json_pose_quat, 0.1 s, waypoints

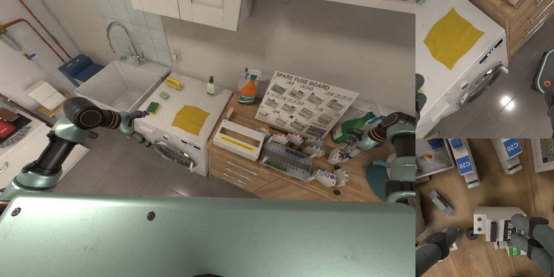R 422 -676 122, 1 0 -100, 81 -59 0, 57, tips 0 -38 145, 12 37 147, -12 37 147. L 437 269 257, 35 -32 -88, -92 -32 -25, 126, tips 0 75 145, 12 -74 147, -12 -74 147. Base. Camera 119 1 760, 49 1 -87, 3 -100 0
{"right": {"position": [0.422, -0.676, 0.122], "rotation": [0.000, 0.892, 0.453, 0.003], "gripper": 0.057, "thumb": [0.000, -0.038, 0.145], "index": [0.012, 0.037, 0.147], "middle": [-0.012, 0.037, 0.147]}, "left": {"position": [0.437, 0.269, 0.257], "rotation": [0.025, 0.774, -0.584, 0.244], "gripper": 0.126, "thumb": [0.000, 0.075, 0.145], "index": [0.012, -0.074, 0.147], "middle": [-0.012, -0.074, 0.147]}, "base": [0.000, 0.000, 0.000]}

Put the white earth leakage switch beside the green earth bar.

{"right": {"position": [0.419, -0.686, 0.123], "rotation": [0.001, 0.890, 0.456, 0.004]}, "left": {"position": [0.438, 0.270, 0.256], "rotation": [0.027, 0.774, -0.584, 0.244]}}
